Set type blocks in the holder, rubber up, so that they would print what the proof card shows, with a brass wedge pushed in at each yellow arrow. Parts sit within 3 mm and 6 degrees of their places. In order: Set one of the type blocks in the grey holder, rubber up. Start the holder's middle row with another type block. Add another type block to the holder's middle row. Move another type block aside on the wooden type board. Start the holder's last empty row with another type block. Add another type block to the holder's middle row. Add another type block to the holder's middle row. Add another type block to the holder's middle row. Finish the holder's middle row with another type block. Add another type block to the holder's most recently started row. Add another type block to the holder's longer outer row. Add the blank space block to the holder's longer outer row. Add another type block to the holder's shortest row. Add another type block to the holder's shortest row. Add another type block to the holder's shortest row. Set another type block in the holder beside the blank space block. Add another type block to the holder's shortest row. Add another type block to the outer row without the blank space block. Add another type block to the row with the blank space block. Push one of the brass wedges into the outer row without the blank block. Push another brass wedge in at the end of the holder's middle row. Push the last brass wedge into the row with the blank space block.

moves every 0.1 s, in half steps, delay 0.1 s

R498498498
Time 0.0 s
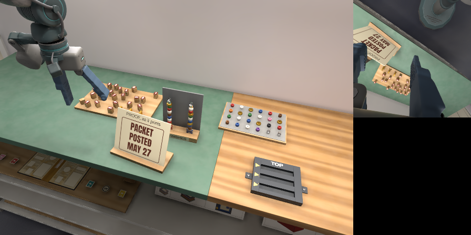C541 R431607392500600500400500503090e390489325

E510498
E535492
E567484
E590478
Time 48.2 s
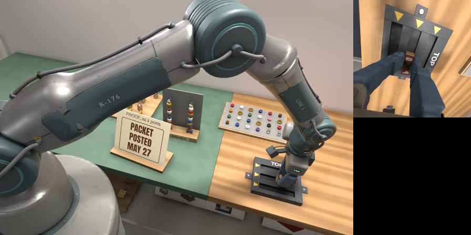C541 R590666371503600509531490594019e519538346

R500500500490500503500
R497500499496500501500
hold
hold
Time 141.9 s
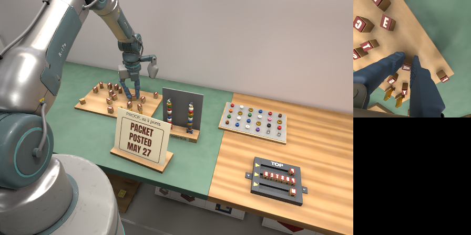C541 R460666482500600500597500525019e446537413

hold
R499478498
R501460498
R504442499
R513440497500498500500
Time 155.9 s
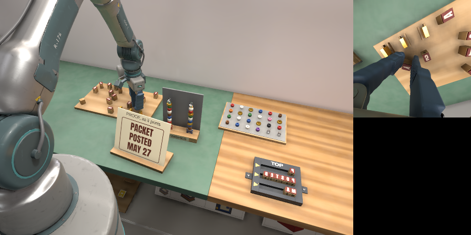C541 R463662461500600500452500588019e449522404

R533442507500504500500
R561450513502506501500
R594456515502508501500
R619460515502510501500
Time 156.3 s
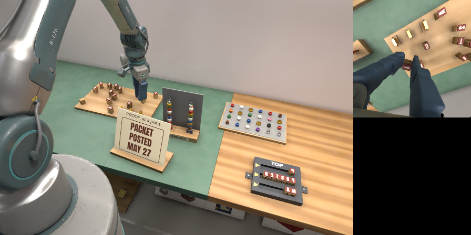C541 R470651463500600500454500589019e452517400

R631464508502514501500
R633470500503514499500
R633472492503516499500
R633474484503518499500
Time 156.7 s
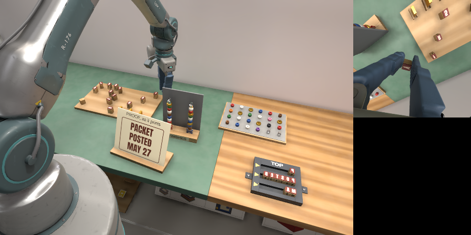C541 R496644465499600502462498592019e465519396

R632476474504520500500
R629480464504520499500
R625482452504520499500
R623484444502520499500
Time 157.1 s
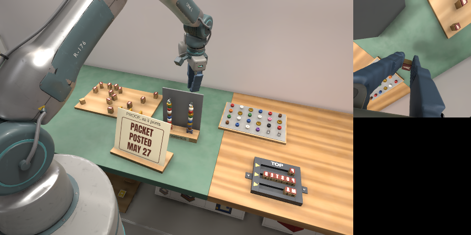C541 R524639460498600504475495597019e478523391

R618486432502522498500
R610488423504522499500
R602492410504522499500
R595496401504522498500
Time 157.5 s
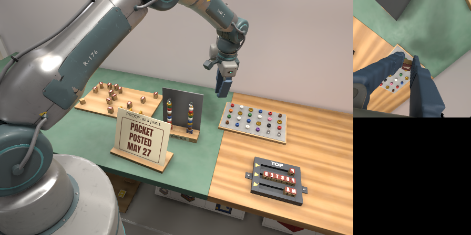C541 R547637449499600506488494599019e491526383

R585500393502522498500
R577504388502520498500
R566508381502520498500
R558510375502520500500
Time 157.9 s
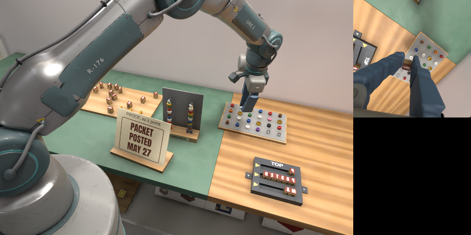C541 R568637425500600510505490599019e500525371

R545516372502518500500
R538520370502518498500
R530526368502516498500
R522530368502516500500
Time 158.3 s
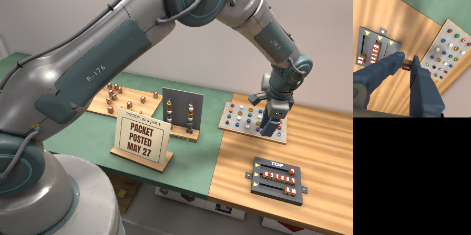C541 R579641398502599512519488597019e506523358

R513538372502514500500
R506542383500510498500
R501546406499508498500
R497546432
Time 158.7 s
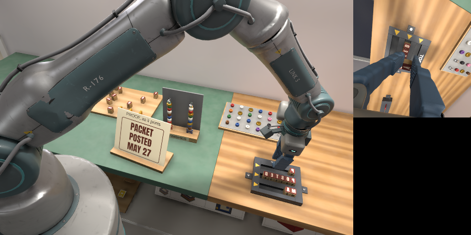C541 R583649372504599513528486595019e511523345

R495540464500504500500
R498528488
R497514497
R497502499
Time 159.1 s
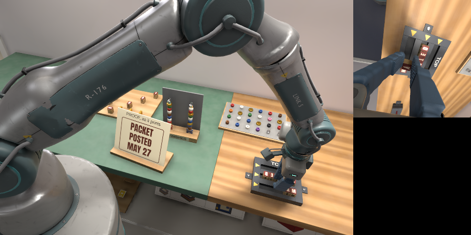C541 R583658363504599514531486594019e514527340

hold
hold
hold
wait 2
R499508498
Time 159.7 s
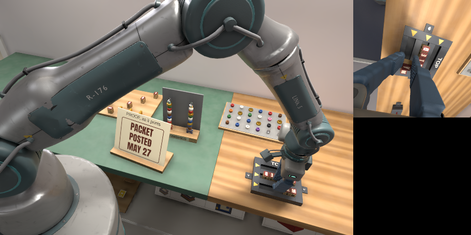C541 R583659363504599513531486594019e514527340

R502518499502498499500
R502522499
R499516498
R497510497
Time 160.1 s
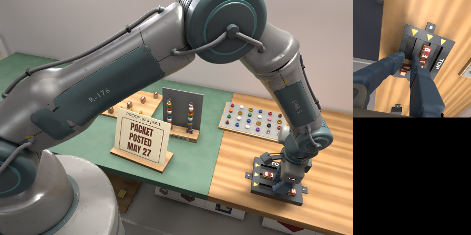C541 R584662363504599514530485594019e516530341

R497506497
R497504497
R497502497
R497504497495500504500
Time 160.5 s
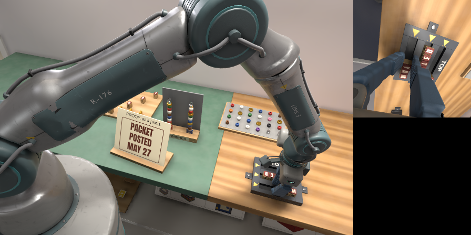C541 R583665363504599514530485594019e517531341

R499504498487500506500
R502504499483500505500
R502502499482500504500
R504500499
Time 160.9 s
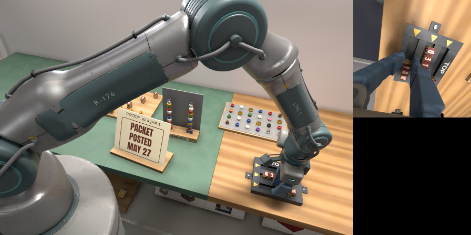C541 R584666363501600507531493595019e518534343

R504500499496500501500
hold
hold
hold
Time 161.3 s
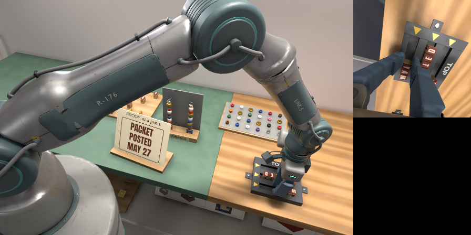C541 R584666363499600501531499595019e518536345

R499496498500500500510
R499496498500500500507
hold
hold
hold
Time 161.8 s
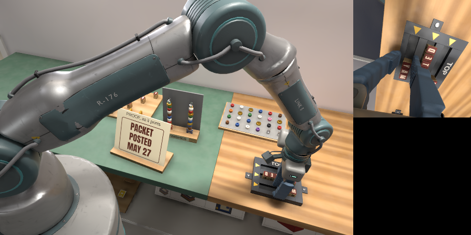C541 R585666363499600501531499595028e518536345

R498496501
R499498503
hold
hold
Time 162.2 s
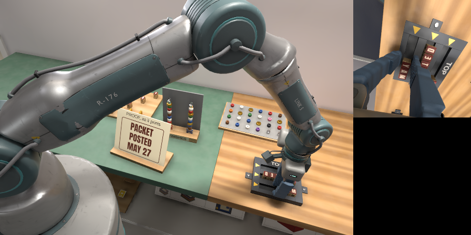C541 R585666363499600501531499595026e518536345

hold
hold
hold
R495496497
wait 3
R498480501
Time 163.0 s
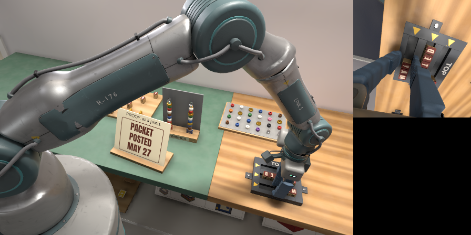C541 R584666363499600501531499595026e518536345

R496458501
R486426502
R470408505500502500500
R445398513500504500500
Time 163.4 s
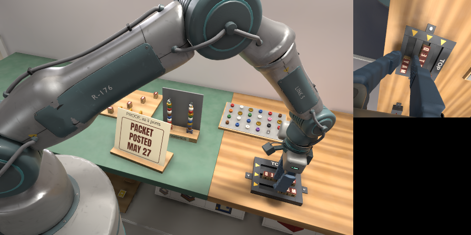C541 R583659364499600501531499595026e515530345

R419402522500506500500
R402412529500506500500
R394422535500506500500
R388434538499506503500
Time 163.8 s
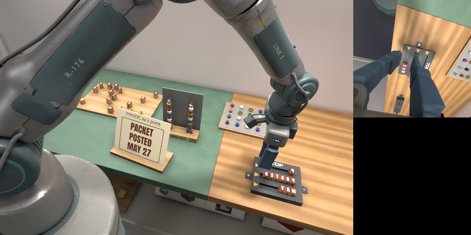C541 R566637369501600501535498594026e501511346

R383442542499508503500
R383450546501508502500
R381454548501508502500
R380458551499508503500
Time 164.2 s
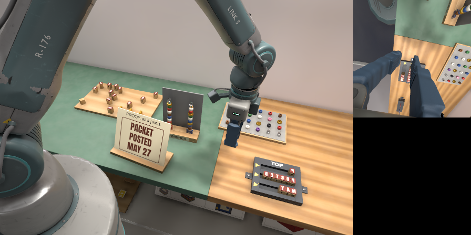C541 R542626379501600501540498592026e483496347

R379464553499510503500
R379470558501510502500
R379474558501510502500
R380478560501510502500
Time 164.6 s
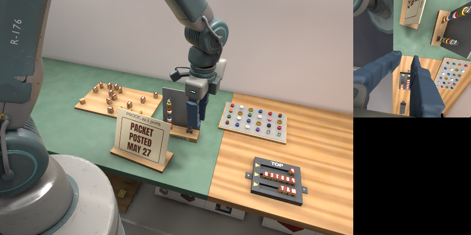C541 R518619391501600501546499589026e465488349

R381482562501510502500
R381488565501510502500
R382492568499512503500
R383496570500512504500
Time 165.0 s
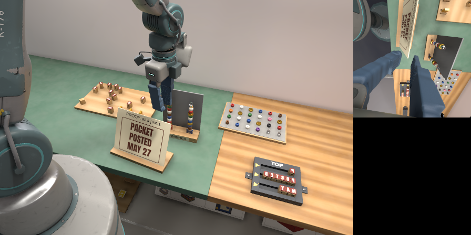C541 R493616404502600500552499585026e452484350

R384502571502510503500
R384508572501510502500
R384510575501510502500
R385516577501510502500
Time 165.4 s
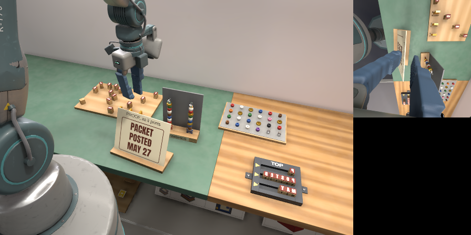C541 R470617419501600500559499581026e444484356

R388520578501510502500
R391526578501510502500
R394532579501510502500
R397538580501508502500
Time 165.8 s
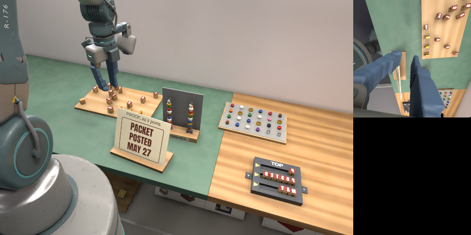C541 R447621435501600500565499576026e437488367

R399544579501508502500
R403550580503508503500
R406556580503508503500
R410562579501508501500
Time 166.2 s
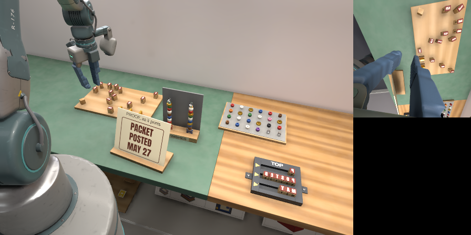C541 R427631452501600500569500572026e429497383

R414568578501506501500
R420576576501506501500
R431580570
R447578555501504501500
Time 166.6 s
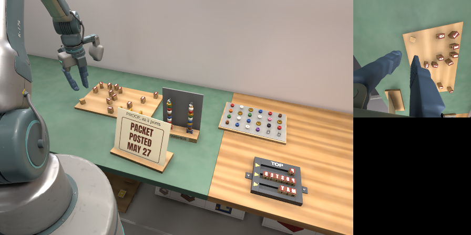C541 R410645468501600499572500569026e419512398

R463568539
R481552520
R493534507
R500516500
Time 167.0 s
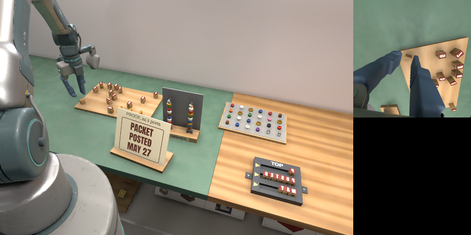C541 R403658475501600499573500568026e414526408

R501504499
hold
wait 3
R504498498
R506498500
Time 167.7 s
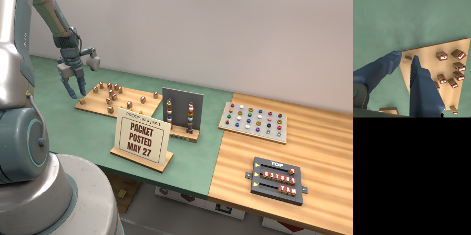C541 R403660475500600500573500568026e414527409

hold
hold
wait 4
R501504496501502501500
R501510496501504501500
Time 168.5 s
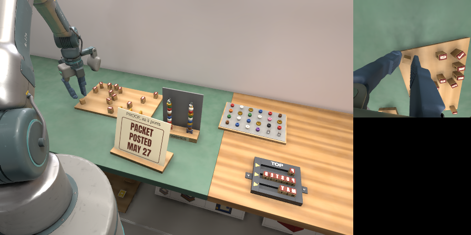C541 R403660476500600500573500568026e414528409

R500516497
R499518499
R500520497
R501518496
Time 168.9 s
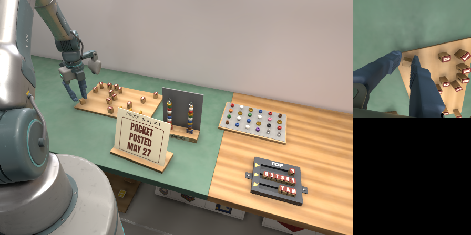C541 R403664475500600500574500567026e414530410

R500512497
R500506497
R501502499
hold
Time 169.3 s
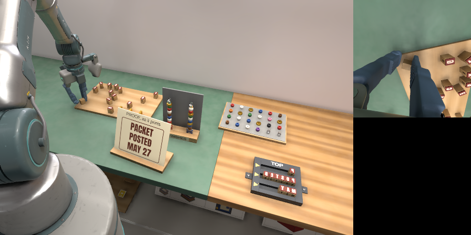C541 R403666475500600500574500567026e414532411

hold
hold
R500496497500500500489
hold
hold
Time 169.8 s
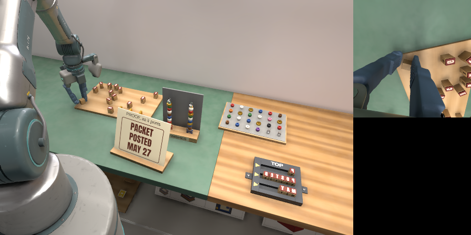C541 R403667475500600500574500567020e414532411

hold
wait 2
R503480497
R503458497
R505432491
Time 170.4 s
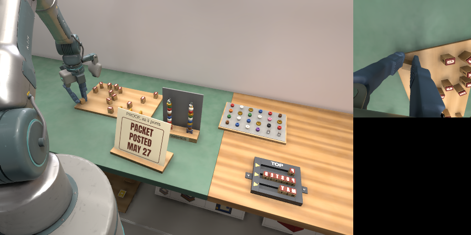C541 R403666475500600500574500567019e414531411

R510414482500498500500
R526402462499496499500
R546398444500496497500
R564404428501494499500
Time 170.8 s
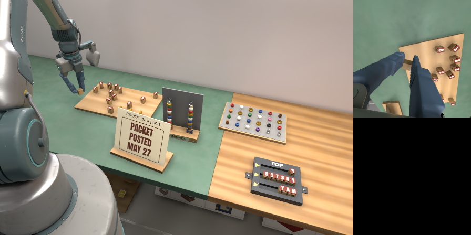C541 R405649471500600501574499568019e416518403

R576416423500494500500
R583428419499494499500
R589438419499492499500
R595446417500492497500
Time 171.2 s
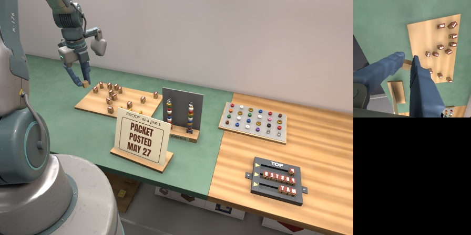C541 R420632456501600502571498571019e424500387

R601454417500492497500
R603460417500490497500
R604466419500490497500
R606472421500490497500
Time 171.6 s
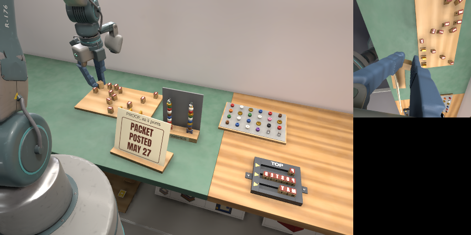C541 R440622439501600503566497575019e433490371

R609478421500490497500
R611484421502490496500
R611488421501490494500
R612492423501490494500
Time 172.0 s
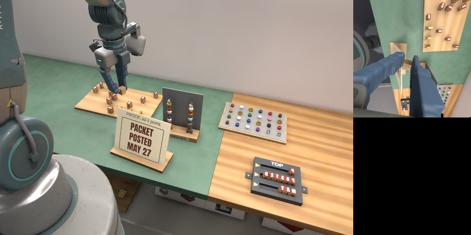C541 R462617423502600505560495580019e440484358

R612496426500490497500
R615500427501490497500
R615504428502488496500
R616508428502488496500
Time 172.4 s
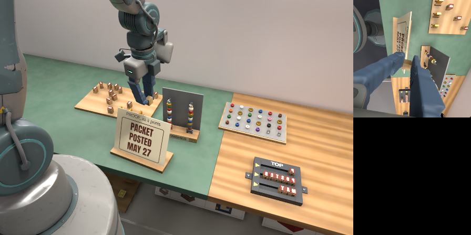C541 R486617408503600506554493584019e448483350

R616512429501490495500
R616516433500490496500
R616520433501490497500
R617522435503490496500
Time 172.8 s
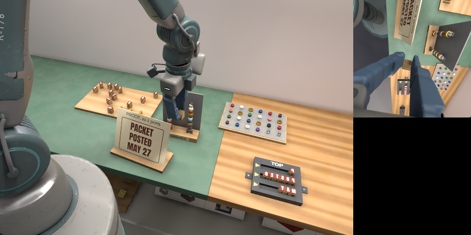C541 R510619394503600509547491588019e458485347

R618526436503490496500
R617532439500490496500
R616538442500492496500
R616544445501492497500
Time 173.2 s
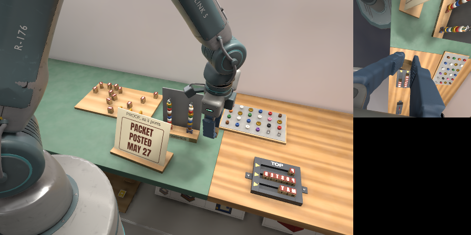C541 R534625381504599511540489591019e474491345

R614550447503492497500
R614556451503492497500
R610562457501494497500
R602572464501494497500
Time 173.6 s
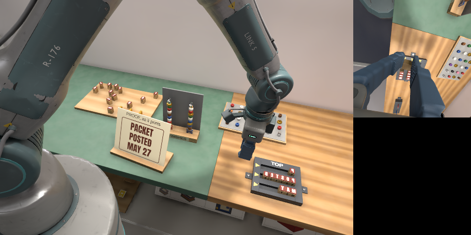C541 R558635371504599512535487593019e493502342

R592580471
R569578480501496496500
R545572489
R520554496
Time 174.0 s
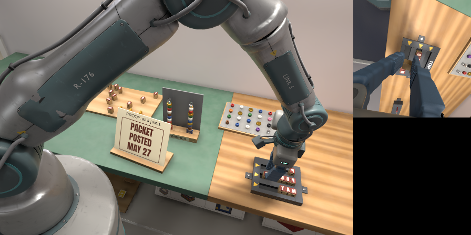C541 R575649365503599513532487594019e509519341

R506534498
R500514500
hold
hold
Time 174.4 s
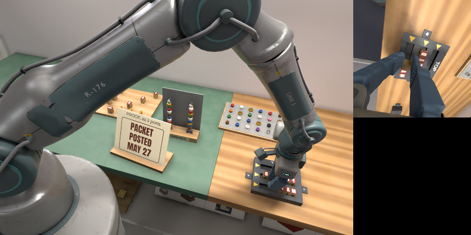C541 R579659364505599513531486594019e513525342

hold
hold
R497498497
R495498497
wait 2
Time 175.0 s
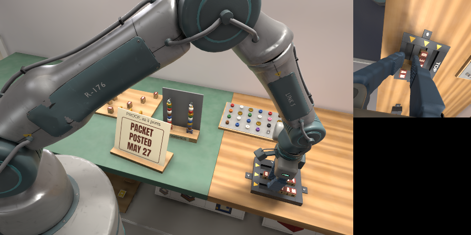C541 R579659364505599513531486594019e513525342

R497496499
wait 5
R499508498503500497500
R499518498504500494500
R497520497503500495500
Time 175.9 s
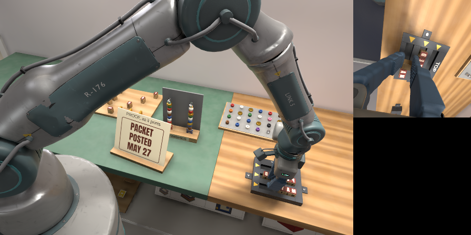C541 R579659365505599513531486594019e513525341

R497516497
R497510499
R497506499
R497502497
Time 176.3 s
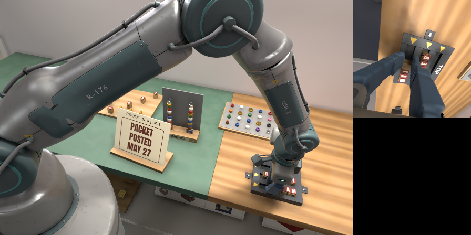C541 R579664364507599515531484594019e514527341

R496502495
R499504496494500502500
R499504498487500504500
R500504500483500506500
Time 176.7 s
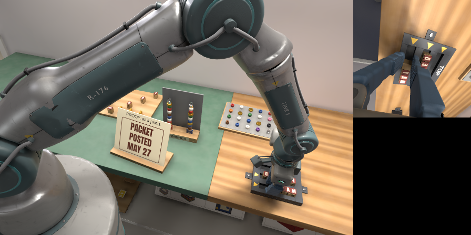C541 R579665364507599514531484594019e515528342

R504502499484500503500
R505498496490500501500
R503498497494500502500
R501498497
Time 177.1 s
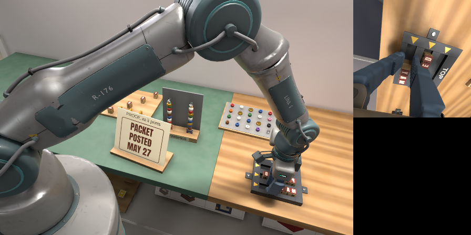C541 R580666364504600503531496595019e516531346

hold
hold
R499498498500500500510
R499496498500500500507
R497496499
